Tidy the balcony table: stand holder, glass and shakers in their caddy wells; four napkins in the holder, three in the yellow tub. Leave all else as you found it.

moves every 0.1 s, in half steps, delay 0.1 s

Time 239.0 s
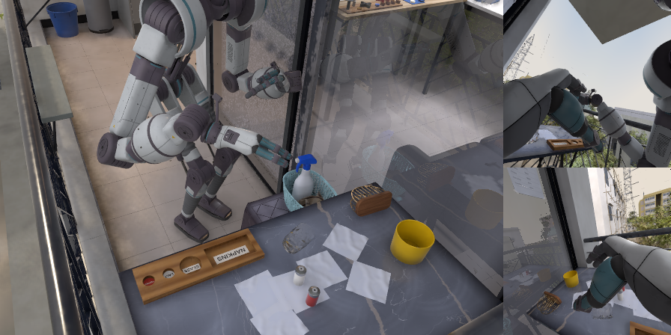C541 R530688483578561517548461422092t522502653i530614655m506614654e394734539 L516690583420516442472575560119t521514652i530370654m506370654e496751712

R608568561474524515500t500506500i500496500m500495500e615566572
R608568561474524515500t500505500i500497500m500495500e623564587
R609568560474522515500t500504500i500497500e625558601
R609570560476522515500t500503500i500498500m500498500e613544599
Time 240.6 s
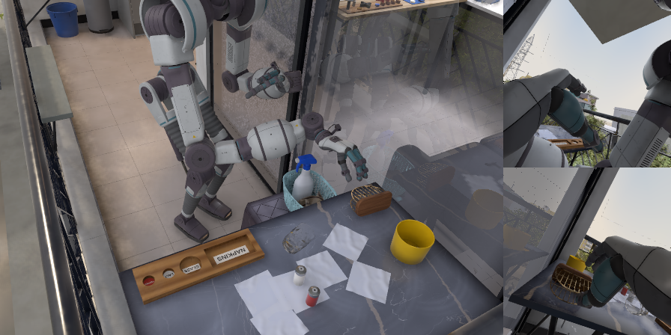C541 R608740523538568437526427436072t522512653i530604655m506604654e466746554 L516690583420516442472575560119t521514652i530370654m506370654e496751712

hold
hold
hold
hold
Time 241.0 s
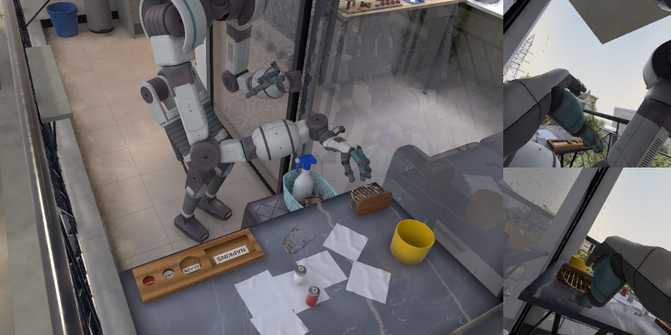C541 R610741524536568436526427437072t522512653i530604655m506604654e470746556 L516690583420516442472575560119t521514652i530370654m506370654e496751712

R503506497t500503500i500499500m500498500
R506514489t500506500i500495500m500495500
R509524480m500495500
R511530474t500505500i500495500m500495500
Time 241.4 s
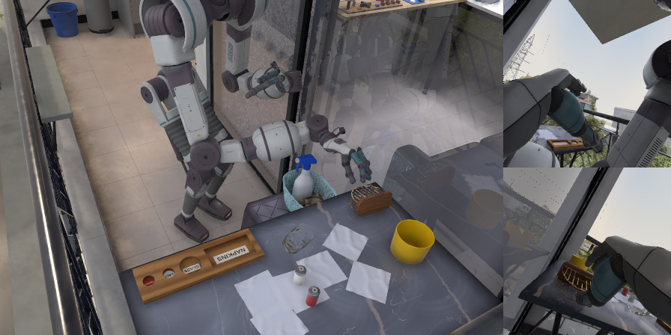C541 R611743523536568436526427437065t522516653i530602655m506601655e470746556 L516690583420516442472575560119t521514652i530370654m506370654e496751712

R515526469t500504500i500495500m500495500
R516516465500498500500i500495500m500495500
R516500465t500503500i500495500m500495500e510488478
R515490467t500504500i500495500m500495500e512488477
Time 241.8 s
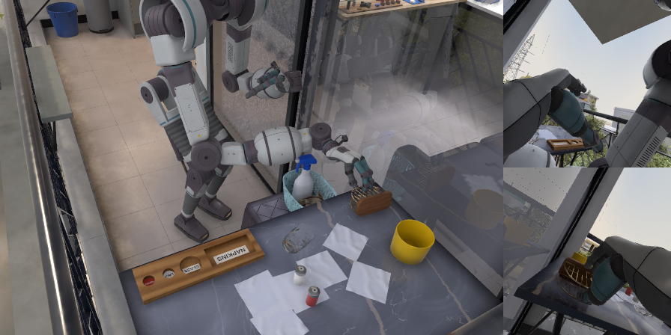C541 R614747517537568436527427438055t522520653i530595655m506595655e471745554 L516690583420516442472575560119t521514652i530370654m506370654e496751712

R511480472i500495500m500495500
R510474478t500498500i500495500m500495500
R509470480i500495500m500495500
R510474478i500495500m500495500
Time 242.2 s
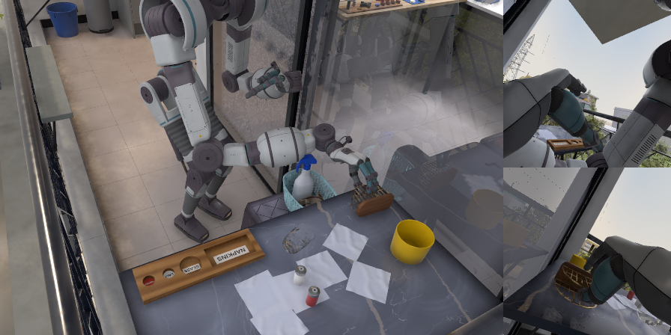C541 R616743511537568436527427438047t522521653i530589655m506588655e474743551 L516690583420516442472575560119t521514652i530370654m506370654e496751712

R510480476i500495500m500495500
R511482472i500495500m500495500
R510486476i500494500m500495500
R509490480i500494500m500495500
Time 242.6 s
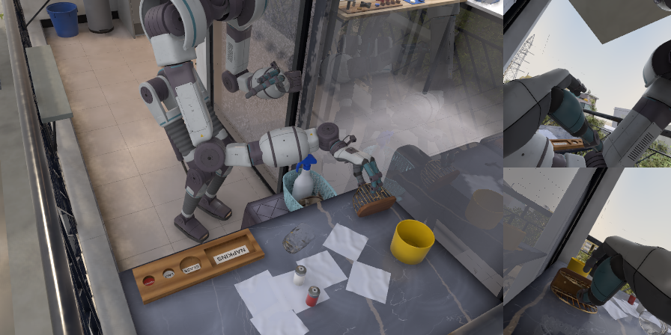C541 R618739506537568436527427438042t522519653i529583655m506582655e476741548 L516690583420516442472575560119t521514652i530370654m506370654e496751712

Ri500494500m500495500
Ri500494500m500495500
Ri500494500m500495500
Ri500494500m500495500
